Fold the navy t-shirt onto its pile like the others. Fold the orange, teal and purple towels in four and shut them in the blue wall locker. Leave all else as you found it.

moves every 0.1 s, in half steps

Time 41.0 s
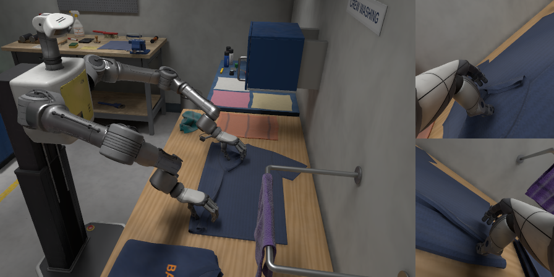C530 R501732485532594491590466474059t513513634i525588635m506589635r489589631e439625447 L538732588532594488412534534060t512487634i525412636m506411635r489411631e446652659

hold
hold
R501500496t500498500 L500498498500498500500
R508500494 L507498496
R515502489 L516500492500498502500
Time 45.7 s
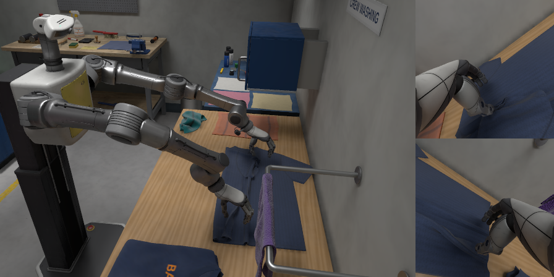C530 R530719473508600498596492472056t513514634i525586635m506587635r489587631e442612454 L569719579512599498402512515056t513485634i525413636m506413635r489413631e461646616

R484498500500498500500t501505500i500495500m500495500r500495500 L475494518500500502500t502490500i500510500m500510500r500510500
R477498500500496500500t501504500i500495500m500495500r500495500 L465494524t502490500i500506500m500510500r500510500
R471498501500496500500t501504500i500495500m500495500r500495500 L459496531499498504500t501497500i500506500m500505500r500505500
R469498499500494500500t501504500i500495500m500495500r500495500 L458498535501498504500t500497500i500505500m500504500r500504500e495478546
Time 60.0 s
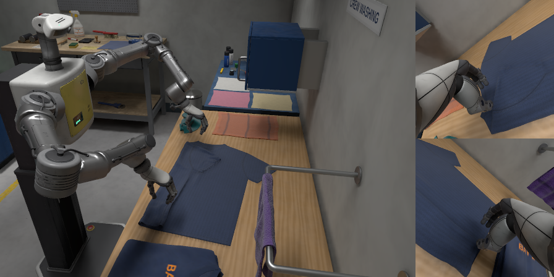C530 R460708487495600501599505490039t514523634i525578635m506579635r489579631e406625413 L489708615500600500401500511039t514477634i525422635m506421635r489421631e427615686

R545484486 L548480467e539498467
R547484487 L552482464
R549486485 L557484463
R551488484 L560484459
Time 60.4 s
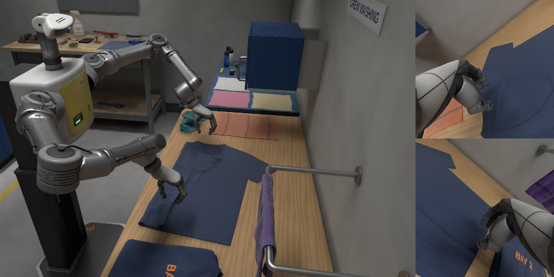C530 R470705484495600501599505490039t514523634i525578635m506579635r489579631e408623414 L501704608500600500401500511039t514477634i525422635m506421635r489421631e436615679

R553490485 L563486456
R556490483499500498500 L567488455
R560492482 L570490452
R563494481 L572490450
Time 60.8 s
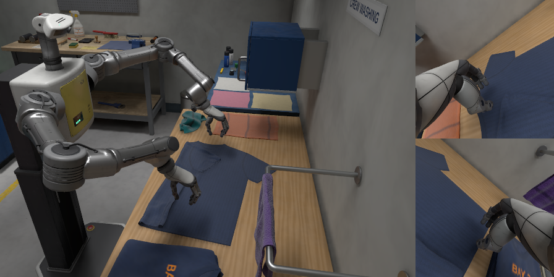C530 R483704481496600500599505490039t514523634i525578635m506579635r489579631e411622416 L516702598499600500401499511039t514477634i525422635m506421635r489421631e445617668

R565496481 L575490449
R560496482 L570494452
R551498484 L562496458
R536498488 L545498470
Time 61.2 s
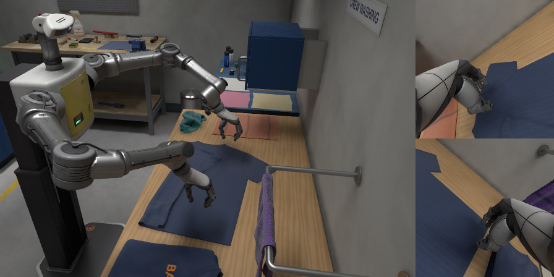C530 R496703477495600501599505490039t514523634i525578635m506579635r489579631e415623419 L531701587499600500401499511039t514477634i525421635m506421635r489421631e453621654

R520498495 L525498482
R506498500 L508496494
L500496500
hold
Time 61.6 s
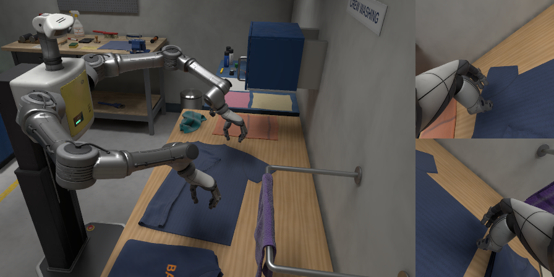C530 R499704476496600501599504490039t514523634i525578635m506579635r489579631e416624420 L535701585500600500401500511040t514477634i525421635m506421635r489421631e455622651

hold
hold
hold
R500498500 L500500502
hold
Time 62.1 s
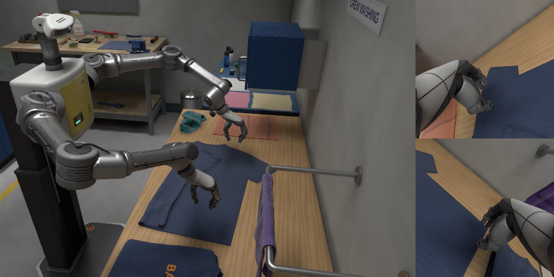C530 R499704476496600501599504490039t514523634i525578635m506579635r489579631e416624420 L535701585500600500401500511040t514477634i525421635m506421635r489421631e455622651

hold
hold
B502500500
B508499500
B518498500
